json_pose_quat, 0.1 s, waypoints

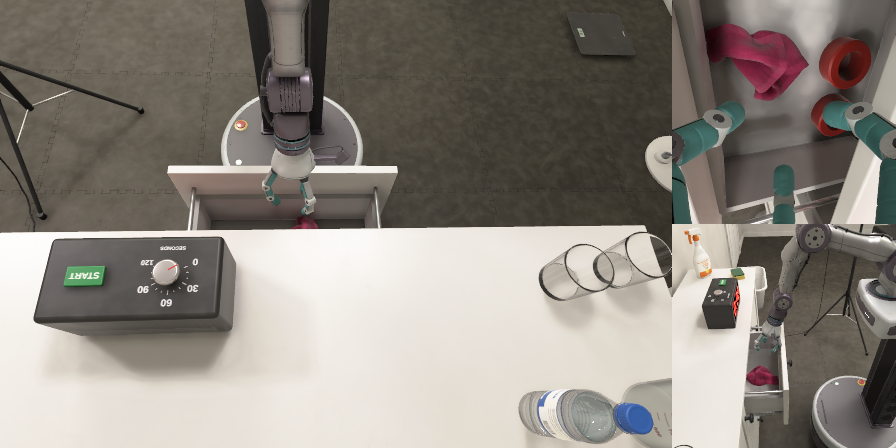R 498 20 211, 31 1 -95, 85 -45 27, 55, tips 0 -34 123, 30 17 123, -30 17 123. Camera 851 36 908, -39 8 -92, 4 100 7
{"arm": {"position": [0.498, 0.020, 0.211], "rotation": [0.077, 0.840, 0.519, 0.137], "gripper": 0.055, "thumb": [0.000, -0.034, 0.123], "index": [0.030, 0.017, 0.123], "middle": [-0.030, 0.017, 0.123]}}

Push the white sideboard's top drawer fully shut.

{"arm": {"position": [0.474, 0.018, 0.243], "rotation": [0.108, 0.801, 0.565, 0.166], "index": [0.029, 0.018, 0.123]}}
